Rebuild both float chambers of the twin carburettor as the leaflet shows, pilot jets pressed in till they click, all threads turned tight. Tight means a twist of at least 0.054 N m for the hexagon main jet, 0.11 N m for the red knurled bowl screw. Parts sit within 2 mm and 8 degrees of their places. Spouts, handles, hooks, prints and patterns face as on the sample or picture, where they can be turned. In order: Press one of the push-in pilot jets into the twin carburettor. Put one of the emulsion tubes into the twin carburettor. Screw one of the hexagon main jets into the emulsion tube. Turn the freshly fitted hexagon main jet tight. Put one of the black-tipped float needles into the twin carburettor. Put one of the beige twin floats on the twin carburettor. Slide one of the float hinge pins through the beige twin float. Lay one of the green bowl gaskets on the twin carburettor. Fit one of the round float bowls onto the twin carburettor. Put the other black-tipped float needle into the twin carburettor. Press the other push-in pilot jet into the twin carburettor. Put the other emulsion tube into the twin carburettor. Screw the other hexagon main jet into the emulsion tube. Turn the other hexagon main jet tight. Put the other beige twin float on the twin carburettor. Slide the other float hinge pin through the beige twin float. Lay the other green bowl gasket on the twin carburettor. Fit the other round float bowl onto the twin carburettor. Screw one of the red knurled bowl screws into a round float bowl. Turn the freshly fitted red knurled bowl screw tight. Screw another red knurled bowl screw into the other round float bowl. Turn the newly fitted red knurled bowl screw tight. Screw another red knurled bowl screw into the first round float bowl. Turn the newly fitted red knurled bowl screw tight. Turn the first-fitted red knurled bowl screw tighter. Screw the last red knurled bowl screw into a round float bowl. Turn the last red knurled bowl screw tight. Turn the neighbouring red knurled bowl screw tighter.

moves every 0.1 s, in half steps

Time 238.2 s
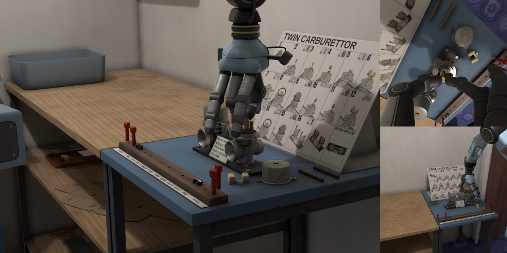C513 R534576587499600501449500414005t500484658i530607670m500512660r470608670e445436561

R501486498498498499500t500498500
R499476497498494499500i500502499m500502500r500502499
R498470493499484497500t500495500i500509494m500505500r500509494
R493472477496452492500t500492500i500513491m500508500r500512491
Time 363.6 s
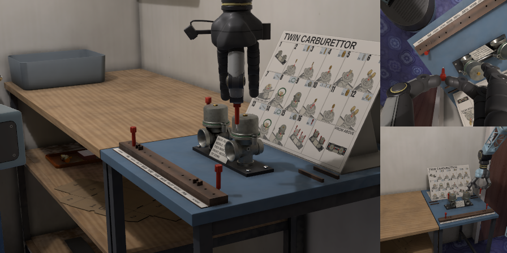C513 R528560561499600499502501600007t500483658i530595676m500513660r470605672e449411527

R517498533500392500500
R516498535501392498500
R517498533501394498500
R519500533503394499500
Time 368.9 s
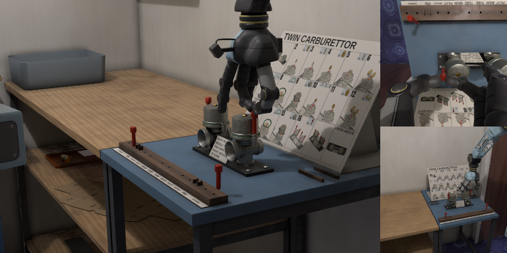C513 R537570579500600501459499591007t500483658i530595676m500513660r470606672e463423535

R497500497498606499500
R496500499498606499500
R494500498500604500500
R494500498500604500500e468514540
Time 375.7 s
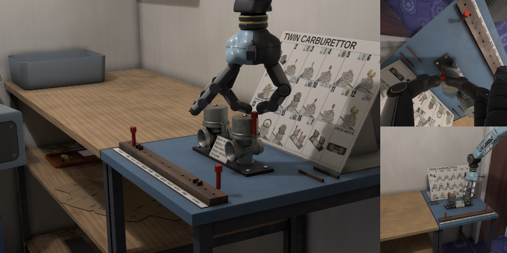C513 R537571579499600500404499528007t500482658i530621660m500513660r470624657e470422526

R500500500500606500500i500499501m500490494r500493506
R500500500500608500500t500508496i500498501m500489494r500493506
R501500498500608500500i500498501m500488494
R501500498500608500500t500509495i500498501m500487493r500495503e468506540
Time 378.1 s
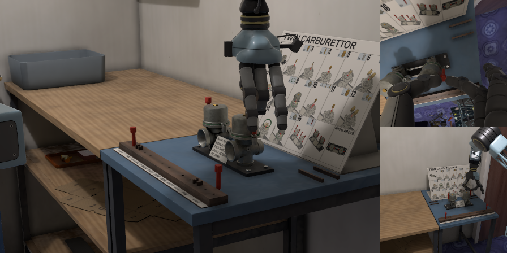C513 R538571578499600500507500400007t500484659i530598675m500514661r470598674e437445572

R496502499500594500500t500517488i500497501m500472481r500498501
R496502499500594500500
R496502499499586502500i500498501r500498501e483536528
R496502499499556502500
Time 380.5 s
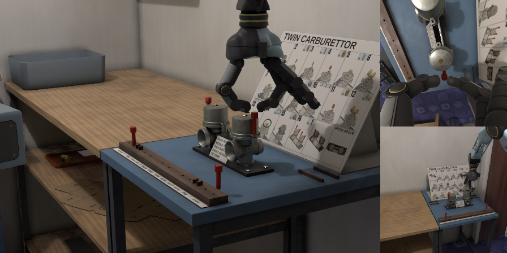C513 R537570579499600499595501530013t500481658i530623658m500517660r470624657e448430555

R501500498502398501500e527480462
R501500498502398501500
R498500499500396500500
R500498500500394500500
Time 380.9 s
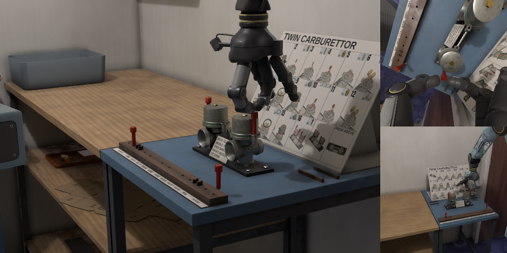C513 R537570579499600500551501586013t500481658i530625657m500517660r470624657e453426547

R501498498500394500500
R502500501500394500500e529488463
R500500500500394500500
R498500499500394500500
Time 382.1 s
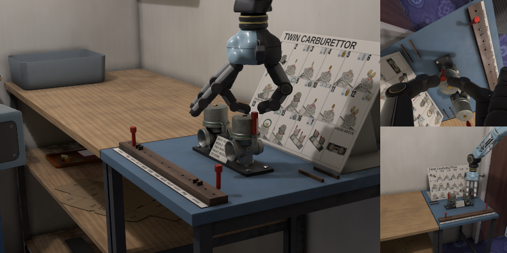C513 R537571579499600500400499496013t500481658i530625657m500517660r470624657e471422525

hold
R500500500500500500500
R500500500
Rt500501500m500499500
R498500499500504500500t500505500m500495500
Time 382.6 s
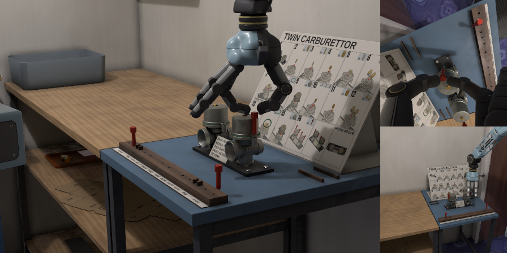C513 R537571579499600500400499494012t500481658i530625657m500517660r470624657e472422525

R500500500500508500500
R500498500500518500500t500501500m500495500
R498500499500534500500t500499499m500498500
R498500499500562500500t500503498i500499501m500495497r500498502
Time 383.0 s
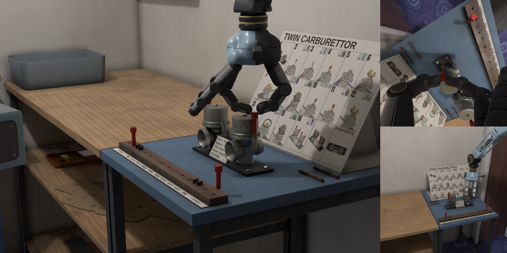C513 R537571579499600500400499506007t500482658i530625657m500513661r470624657e471422526

R500500500500588500500i500498502r500496504
R500500500500604500500t500505498i500497503m500495497r500495505
R500500500500608500500i500496503m500494497r500494505e468504540
R498500499500608500500t500505497i500496503m500493496r500498502
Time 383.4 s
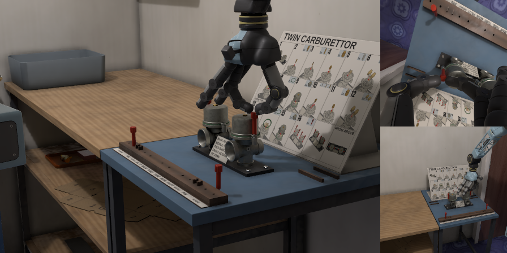C513 R537571579499600500426499567007t500483658i530622660m500513660r470620661e466423532

R499500497500608500500t500506497i500497502m500492496
R499500497500608500500i500494504m500491495r500498501e468508540
R499500497500608500500i500494504m500490495r500499501
R499500497500608500500t500506496i500495504m500489494r500498501
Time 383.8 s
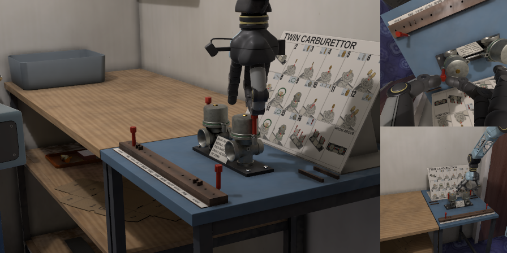C513 R537571579499600500501500600007t500483658i530614665m500514660r470618663e459424540

R499502497500606500500t500507496i500497503m500488493r500496502e468514540
R497502497500606500500i500497502m500487493r500497502
R497500497500606500500t500508496i500497502r500495504
R497500497499606502500m500485492r500495503
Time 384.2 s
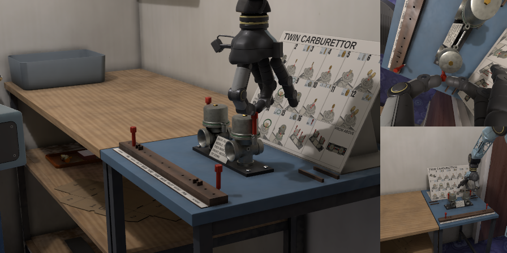C513 R537571579499600501568500573007t500484658i530611667m500514661r470613666e453427548

R497502497499604502500t500508495i500498501m500485491r500495503e469522545
R497502497497604501500m500483490r500497502
R497502497498604499500t500509494i500497502r500498501
R497502497500602500500
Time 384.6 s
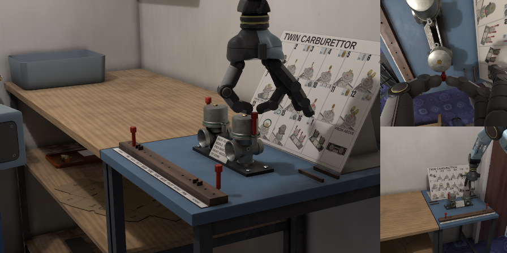C513 R538571579499600500600501509007t500484659i530609669m500514661r470608669e448431556

R497502497500602500500t500510494i500497502m500481489r500497502e470526541
R497502497499602502500
R497502497497602501500t500511493i500497501m500480488r500498502
R496502499499600502500
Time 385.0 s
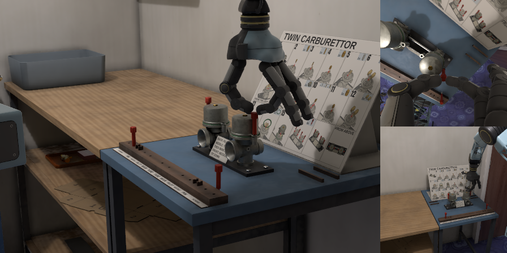C513 R538571579499600500581501442007t500484659i530605671m500514661r470606671e442437564

R494502498500600500500t500512492i500498501m500479486r500497501e471534539
R494502498500598500500
R494502498497598501500i500498502m500478486r500498501
R496502499499596502500t500513492i500497502m500477485r500498501e478538535
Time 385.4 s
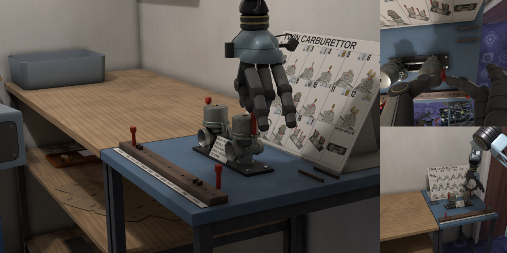C513 R538571578499600500526500403007t500484659i530604672m500514661r470604672e437443571

R496502499499596502500
R496502499499596502500t500514491i500497501m500476484r500497502
R496502499499596502500m500475483r500497501e480538529
R496502499497588501500t500515490i500498501m500474482r500497501
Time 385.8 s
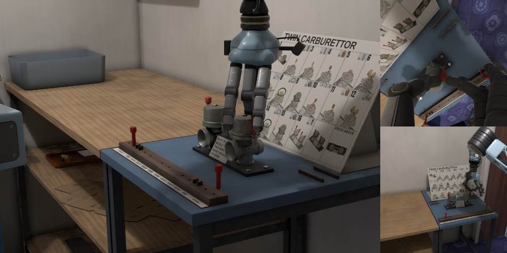C513 R538571578499600501460501408007t500484659i530600673m500514661r470600674e434450577

R496502499498558499500
Rt500516489i500498501m500473481r500498501
Ri500497501
Ri500497502m500472480r500498502
hold
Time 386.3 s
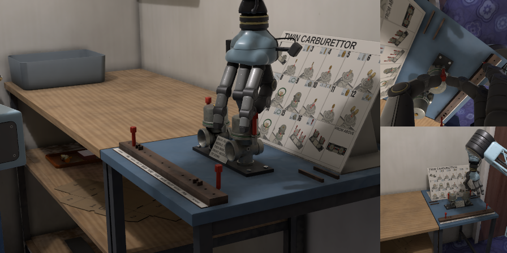C513 R538571578500600500445500417007t500484659i530597675m500514661r470598675e432453579

Rt500509495i500499500m500484491r500499500
R496500499499494502500t500501500i500501499m500499500r500500499
R496498499499472502500t500499500m500501500r500501499
R496496501499438502500e509476484
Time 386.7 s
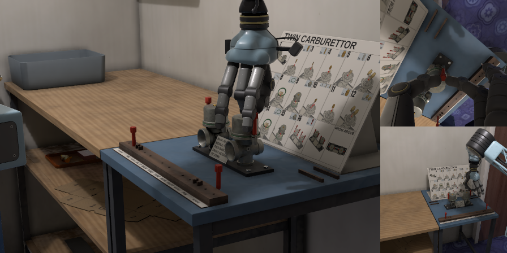C513 R538571578499600500454500411007t500483659i530597675m500514661r470597675e432452578

R498496499500412500500t500498500m500502500
R501496498500402500500t500497500i500508496m500503500r500508496
R501498498500402500500t500498499i500515492r500517490e519464468
R500498500500402500500i500516490m500502499r500520488
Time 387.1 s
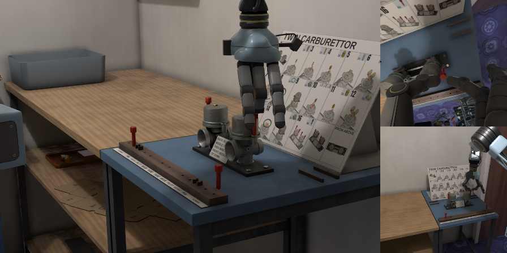C513 R537570578499600500519500402012t500481659i530608669m500517661r470609669e436445573

R499500502500402500500i500516489r500517488
R502500501503400499500i500513490r500511492e521466467
R501500498502400501500r500506495
R498498499500400500500i500505496r500504497
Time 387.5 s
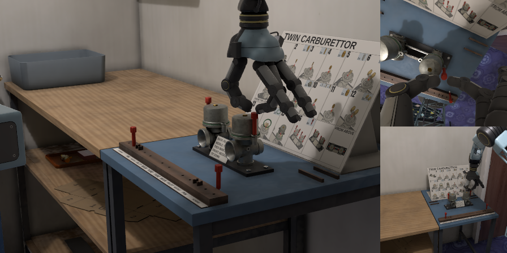C513 R537570578499600500572501431013t500481658i530622659m500517660r470623659e440439566

R500498500500398500500i500503498
R500498500501398498500e525470462
R500500500501398498500
R498500499500398500500r500501499
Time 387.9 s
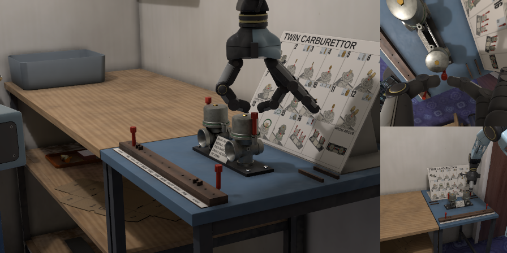C513 R537570579500600500600500504013t500481658i530625657m500517660r470624658e445433558

R501498498500398500500e529476463
R501500498500398500500
R499500502500398500500
R500500500500396500500
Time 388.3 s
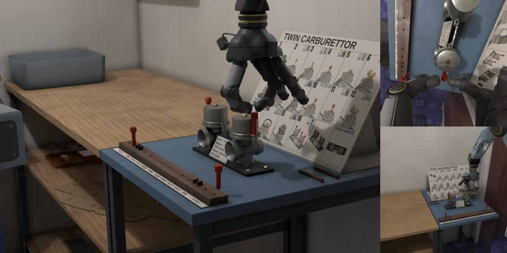C513 R537570579500600500579500562013t500481658i530625657m500517660r470623658e451428551

R503498499500396500500e529484463
R500498500500394500500
R498500499500394500500
R501500498500394500500
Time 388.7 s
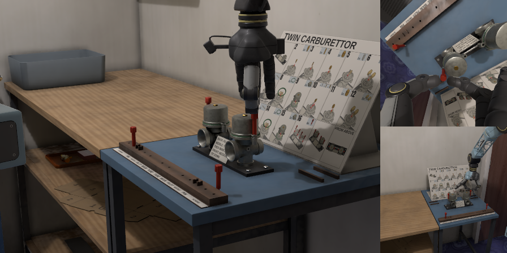C513 R537570579500600500507500600013t500481658i530625657m500517660r470623658e457424543

R501500498500394500500e529490463
R500500500500394500500
R499500502500394500500
R500498500500394500500
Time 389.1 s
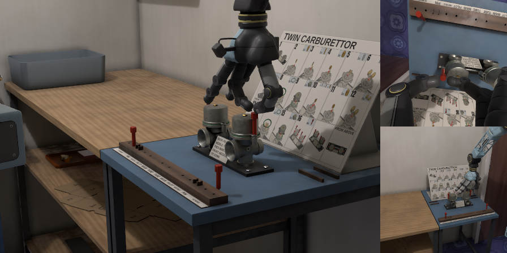C513 R537570579500600500438500578013t500481658i530625657m500517660r470623658e463423535

R500500500499394502500e528496465
R500502500499394502500
R500506500500394500500
R500506500500398500500
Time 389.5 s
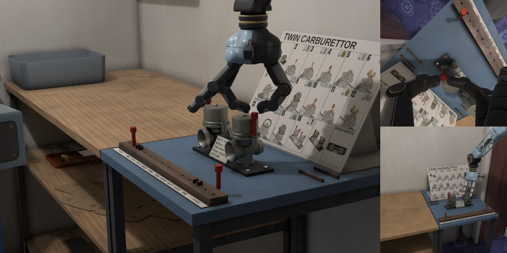C513 R537570579499600500403499525013t500481658i530625657m500517660r470623658e469422528

R498506499500430500500
hold
hold
hold
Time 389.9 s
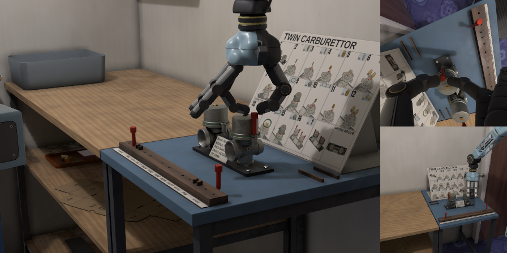C513 R537571579500600500400500494013t500481658i530625657m500517660r470623658e472422525

R503498499500504500500t500503500m500497500
R502498501500508500500t500505500m500495500
R500500500502520501500m500495500e492500512
R498500499502536501500t500499500m500495500
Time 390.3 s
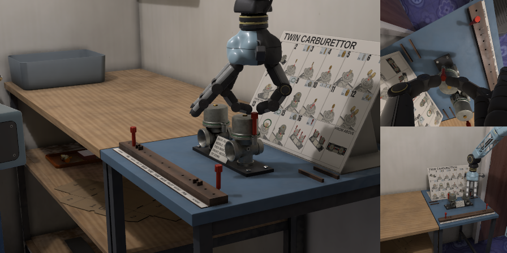C513 R537571579499600500400499500007t500483658i530625657m500514660r470623658e471422525

R498500499500566500500t500500499m500499499
R498502499500592500500t500507495i500498502m500490494r500499500
R500502500500606500500t500514492i500495505m500481488r500496503
R500500500500608500500t500518489i500492507m500475482r500493506
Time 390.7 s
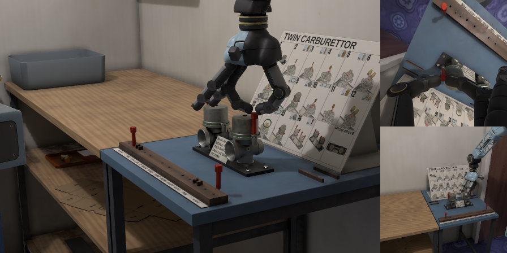C513 R537571579499600500421499561007t500483658i530621660m500513660r470617663e467422531

R500500500499606502500i500492507r500493505e468508542
R499500497500606500500t500518489i500492506m500473482r500495504
R498500499500608500500i500492506r500495503
R499500497500608500500i500493505m500473481r500494504
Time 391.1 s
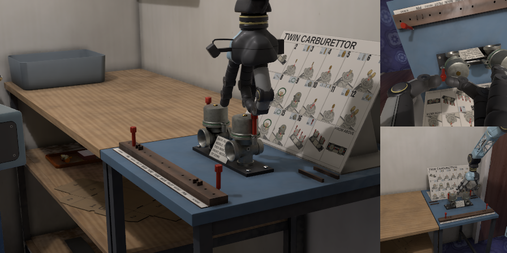C513 R537571579499600500484499599006t500484659i530612667m500513661r470610669e460424539

R499502497499608502500i500493505e469512543
R499502497500608500500i500496503r500494504
R499502497500608500500
R497502497500606500500i500500499
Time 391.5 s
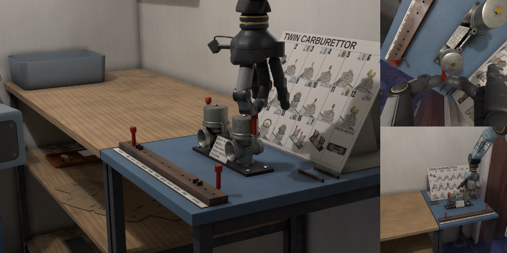C513 R537571579499600501556500583006t500484659i530607671m500514661r470604673e455426547

R497502497499604502500e468520542
R497502497499604502500t500517488m500472480r500500499
R497502497497604501500
R497502497498604499500r500499500
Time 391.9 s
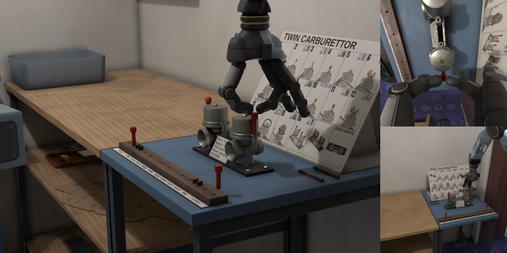C513 R538571579499600500597501525006t500484659i530602674m500514661r470603673e449430555

R497502497498602499500r500495502e468526542
R497502497500602500500
R496502499499602502500r500494503
R496502499499602502500e473532539
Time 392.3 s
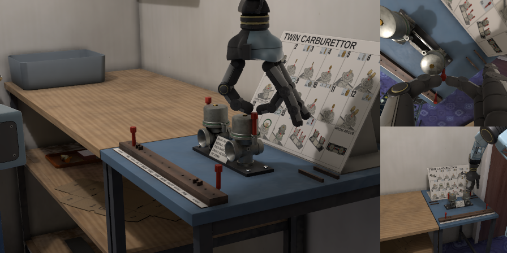C513 R538571579499600500589501455006t500484659i530602674m500514661r470597675e443436562

R496502499499600502500
R496502499498598499500
R496502499500598500500e473534538
R496502499500598500500
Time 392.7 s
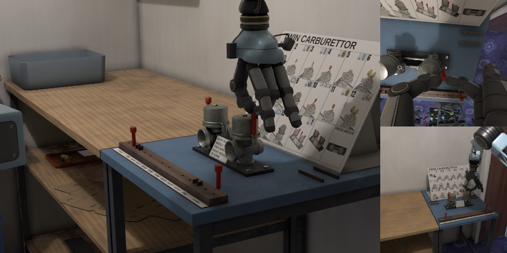C513 R538571578500600501540501409006t500484659i530602674m500514661r470596676e438442569

R496502499499598502500
R496502499499596502500e479538533
R496502499497596501500
R496502499497596501500
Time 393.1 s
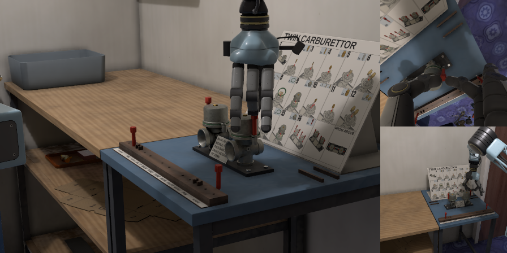C513 R538571578499600500474500403006t500484659i530602674m500514661r470596676e434449576

R496502499499586502500
R496502499500554500500e488524517
hold
hold
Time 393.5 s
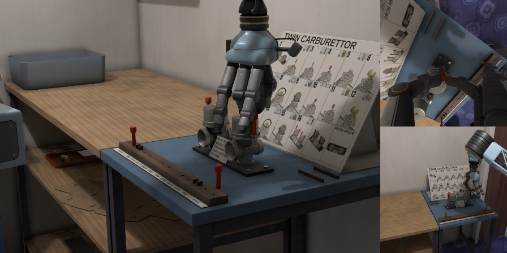C513 R538571578500600500444500417006t500484659i530602674m500514661r470596676e431454579

Rt500517488i500506497m500473481r500499500
Rt500508495i500503498m500486492
R498500499t500499500i500499500m500499500r500501500
R498494499i500496502m500501500r500501500
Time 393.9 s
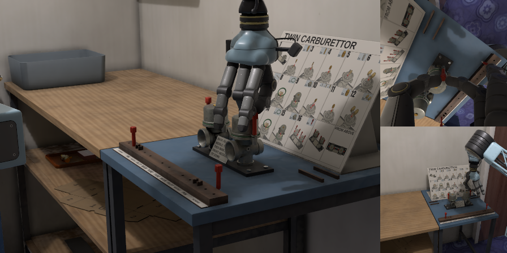C513 R538571578500600500445500417006t500484659i530604673m500513661r470595676e431454579

R496488501t500499500i500499501
R487486506500496500500t500499500m500502500
R474490515500490500500t500497500i500508495m500503500r500510494
R447496533500480500500t500495499i500514490m500505499r500517490
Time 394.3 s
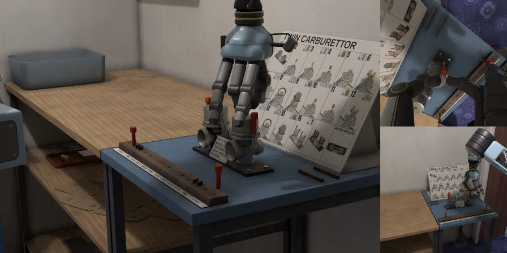C513 R534569580500600500449500414010t500482659i530606672m500516661r470601674e429452579

R423502549500472500500t500496499i500511492r500518489e437482501
R405508560500466500500i500515488r500518488e424484501
R403512561500466500500m500501500r500513490e425484499
R403514561500464500500e428484496
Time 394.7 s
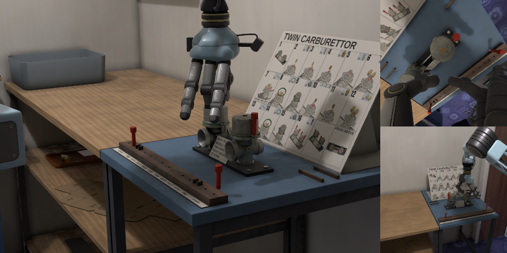C513 R519570590500600500466500406017t500479658i530616665m500519660r470621660e415448579

R403516559499464502500i500508493r500503497e432486495
R403518561499464502500i500507493r500505496e434490496
R404518562500466500500i500507494r500505496e437492494
R403518561500466500500i500503497e437494492
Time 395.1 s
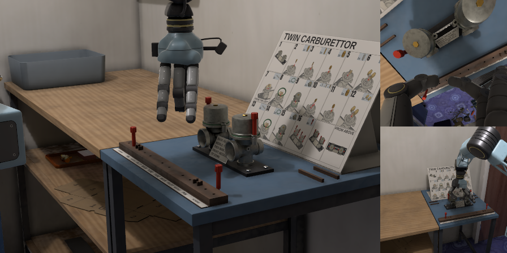C513 R497574604500600500494500400017t500479658i530621661m500519660r470624657e401446578

R403520561500466500500i500504497r500501499e442496492
R404522562502466501500i500504496e446498493
R405524560502466501500i500505496e449502496
R413524556500468500500i500505496e454506498
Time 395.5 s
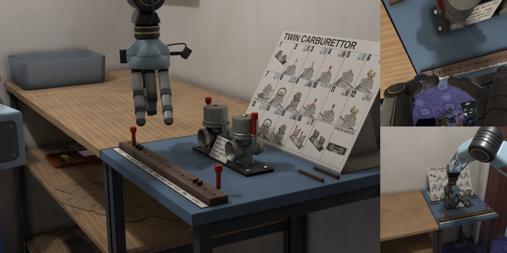C513 R478578616500600500517500402017t500479658i530622659m500519660r470623658e390446576

R423524549500472500500i500504496r500502498e463508498
R447522533502480501500e477508501
R467518519501488503500i500502498e489506503
R487508508i500504496e497502501
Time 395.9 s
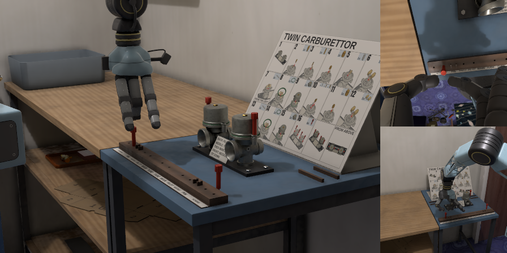C513 R468583622499600500530500405017t500479658i530622660m500519660r470623659e384447576

R497504503500498500500
R500500500
hold
hold
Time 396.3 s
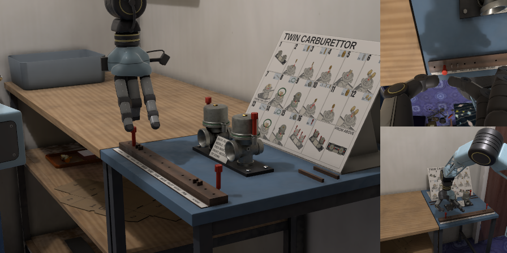C513 R468583623499600500530500405017t500479658i530622659m500519660r470623659e383447576

R505512497
R508524496
R508530496
R503524499
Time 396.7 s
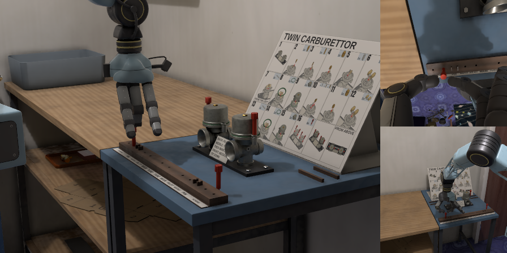C513 R469587622499600500530500405017t500479658i530622659m500519660r470623659e385449578

R501514498
hold
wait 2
Rt500504500i500503497m500497500r500502498
R502500501t500505500m500495500
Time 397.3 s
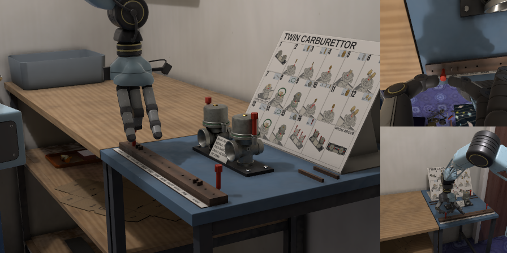C513 R469588622499600500530500405016t500479658i530622659m500519660r470623659e385450579

Rm500495500
Rt500504500i500503497m500495500
Rt500503500m500495500
Rt500499499m500498499
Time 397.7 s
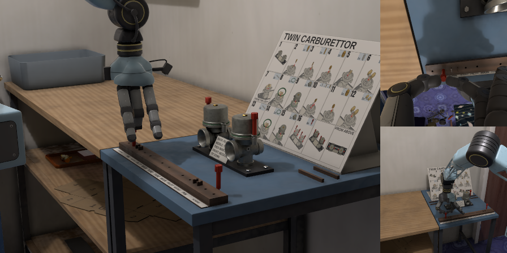C513 R469588622499600500530500405008t500483658i530621660m500514661r470622659e386450579

Rt500501498i500501499m500495497r500500499
Rt500504497i500497502m500492495r500496503
R501500498t500505497i500494505m500492495r500493506
Rt500506497i500493505m500491496r500493505
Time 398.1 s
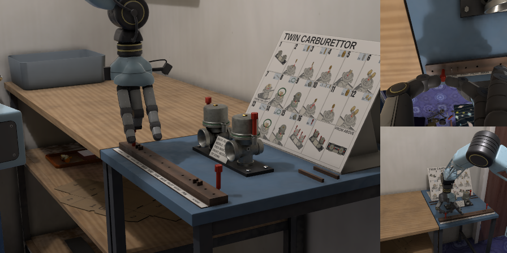C513 R469588622499600500530500405007t500482658i530615665m500513660r470615665e386450579

Ri500495503r500495503
Ri500496503r500496503
Ri500493504r500493504
hold
